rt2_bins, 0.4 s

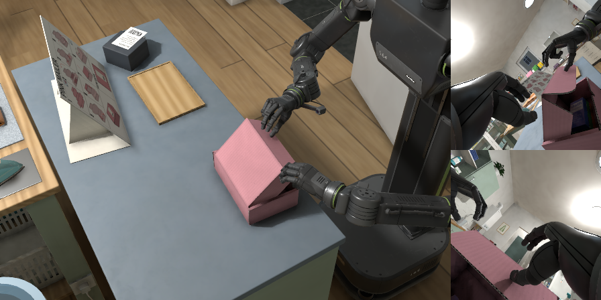R 524 -21 1045, 79 35 -50, 46 20 87, 45, tips 13 10 104, 20 69 105, 5 68 105, -8 34 56, -18 33 50. L 558 152 1039, 32 -62 -71, -24 67 -70, 26, tips 13 -26 105, 18 -65 106, 4 -66 105, -11 -63 102, -23 -59 91. Base. Camera 1042 832 2089, -27 -61 -75, -89 46 -5

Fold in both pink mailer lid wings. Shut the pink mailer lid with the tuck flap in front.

0 128 128 128 128 128 128 96 128 128 128 128 128 128 128 128 128 128 128 128 128 128 128 144 127 133 145 181 147 224 128 124 127 128 132 127 128 132 127 128 133 128 128 129 128 128 128 128
